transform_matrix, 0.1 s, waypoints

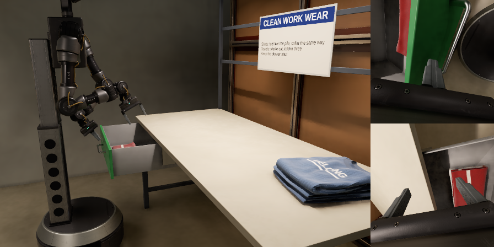R 395 -213 940, 44 3 -90, -90 -6 -44, 96. L 164 45 760, 57 4 -82, -82 -5 -57, 0. Base. Camera 158 -1963 1340, 29 93 -24, 95 -30 -1
right matrix: 0.061 -0.898 0.436 0.395 -0.998 -0.055 0.027 -0.213 0.000 -0.437 -0.900 0.940; gripper: 0.096
left matrix: 0.061 -0.820 0.570 0.164 -0.998 -0.051 0.035 0.045 0.000 -0.571 -0.821 0.760; gripper: 0.000
base: 0.000 0.000 0.000

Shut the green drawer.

right matrix: 0.062 -0.898 0.436 0.395 -0.998 -0.055 0.028 -0.213 -0.001 -0.437 -0.900 0.940
left matrix: 0.061 -0.827 0.558 0.180 -0.998 -0.052 0.032 0.046 0.003 -0.559 -0.829 0.760
